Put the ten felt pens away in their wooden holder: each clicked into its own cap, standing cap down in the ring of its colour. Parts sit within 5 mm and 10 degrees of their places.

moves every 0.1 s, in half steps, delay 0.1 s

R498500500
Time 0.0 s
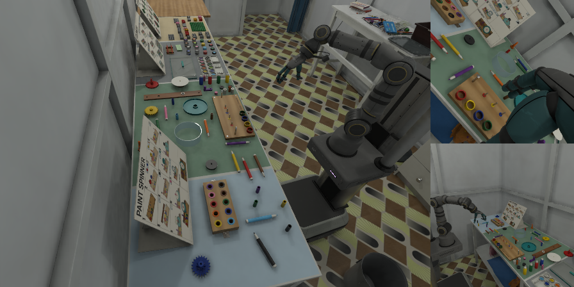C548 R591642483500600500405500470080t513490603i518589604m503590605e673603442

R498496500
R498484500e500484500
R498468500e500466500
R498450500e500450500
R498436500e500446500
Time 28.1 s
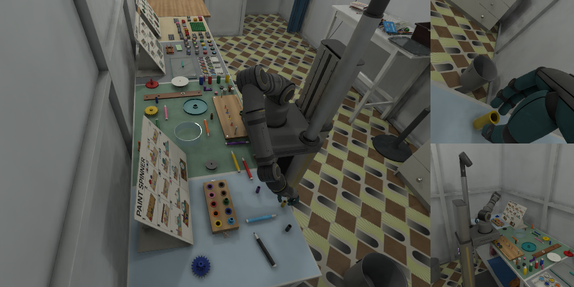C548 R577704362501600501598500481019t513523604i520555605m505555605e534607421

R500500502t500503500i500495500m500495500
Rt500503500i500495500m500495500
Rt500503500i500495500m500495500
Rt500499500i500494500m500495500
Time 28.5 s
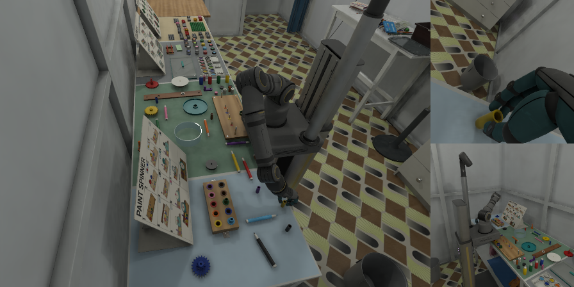C548 R578705362500600501598500481011t513526604i520549606m506550605e534607421

Rt500502499i500499499m500499499
Rt501507498i499498498m500498498
R498490502t501512497i499498498m499498498
R498474502t501512497i499496498m499496498
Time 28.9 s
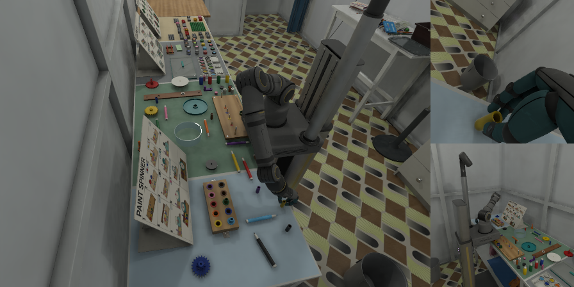C548 R578705362500600501598500481009t513525604i520547605m506547605e534607421

R490452500500502500500t501510497
R476434494500506500500i499494498
R450424485500512500500
R420426476500518500500
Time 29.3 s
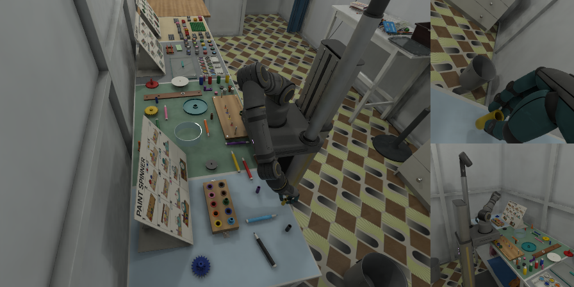C548 R576699362500600501598500480007t513528604i520548605m505548605e535604423

R393436466500524500500
R375452462500528500500
R367466459498530500500
R365476459498530500500
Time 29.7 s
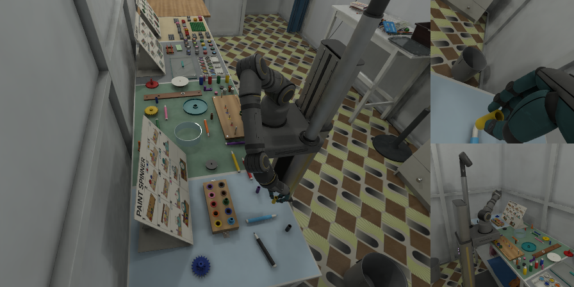C548 R561688357500600501595500468007t513528604i520547605m505548605e534600429

R365484459500530500500
R363492459500530502500
R363498459500530502500
R365504459498530502500
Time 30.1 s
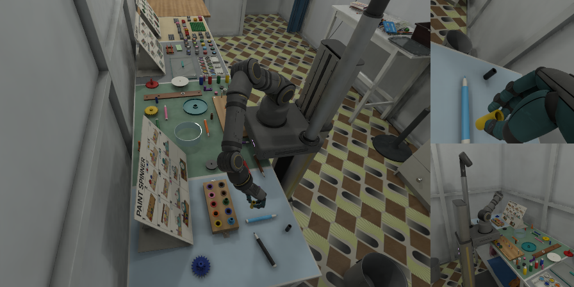C548 R538685349501600500588500452007t513528604i520547605m505548605e529605428

R375510462498528502500
R395516468498524502500
R422522476500518502500
R448526485500512500500
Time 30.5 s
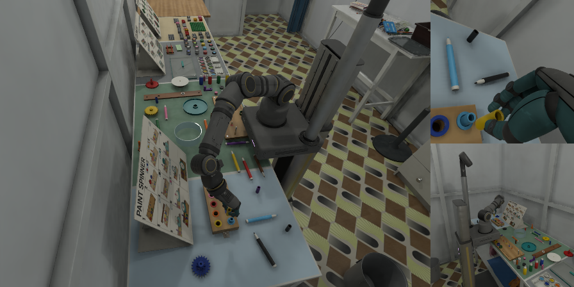C548 R517686343500600500579500439007t513528604i520547605m505548605e526616424

R472524491
hold
R496506500498502502500
hold
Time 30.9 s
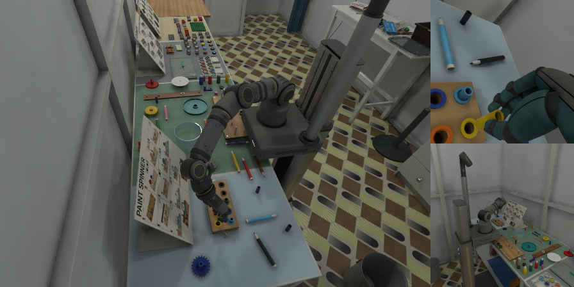C548 R510690340501600500576500435007t513528604i520547605m505548605e525623421

hold
hold
R502518500496500496500
R502536498494500494500
